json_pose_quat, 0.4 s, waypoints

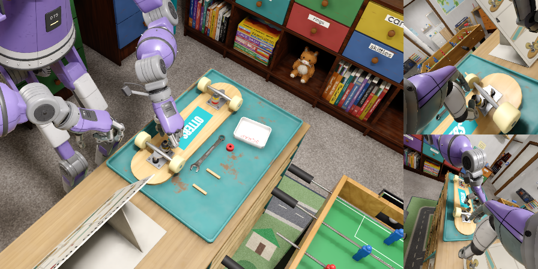R 332 -139 178, 0 0 -100, 50 87 0, 74, tips 15 2 124, 23 91 125, 6 91 125, -10 40 66. L 425 26 81, 0 -1 -100, -96 29 0, 13, tips 17 -27 106, 17 -66 107, 7 -43 74, -10 -40 66. Base. Camera 827 -477 967, -30 53 -79, 80 59 9
{"right": {"position": [0.332, -0.139, 0.178], "rotation": [0.001, -0.258, -0.966, 0.000], "gripper": 0.074, "thumb": [0.015, 0.002, 0.124], "index": [0.023, 0.091, 0.125], "middle": [0.006, 0.091, 0.125], "ring": [-0.010, 0.040, 0.066]}, "left": {"position": [0.425, 0.026, 0.081], "rotation": [0.002, 0.596, -0.803, 0.003], "gripper": 0.013, "thumb": [0.017, -0.027, 0.106], "index": [0.017, -0.066, 0.107], "middle": [0.007, -0.043, 0.074], "ring": [-0.010, -0.040, 0.066]}, "base": [0.000, 0.000, 0.000]}

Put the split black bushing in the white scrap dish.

{"right": {"gripper": 0.075, "index": [0.023, 0.092, 0.125]}, "left": {"position": [0.423, 0.087, 0.103], "rotation": [0.000, 0.472, -0.882, -0.002], "middle": [0.007, -0.044, 0.073], "ring": [-0.010, -0.041, 0.066]}}
